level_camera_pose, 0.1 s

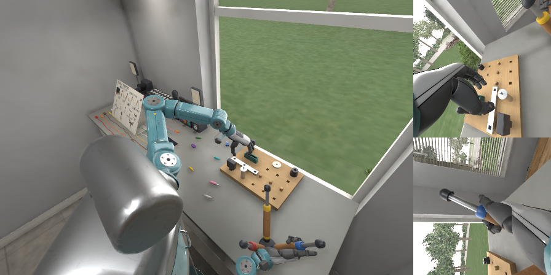R 272 708 303, 51 -41 75, 83 47 -30, 0, tips 65 96 79, 22 49 83, 5 43 70. L 125 676 659, 0 100 0, -100 0 9, 46, tips 15 -17 124, 23 -77 125, 6 -77 125. Base. Camera 863, -4 65 76, 100 6 0
R568677326551459575583547470000t500500500i500500500m500500500 L531669415500600500400500509046t500500500i500500500m500500500 B500500500

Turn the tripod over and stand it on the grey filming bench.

R569677326551458575583547470000t500499501i500498494m500501495
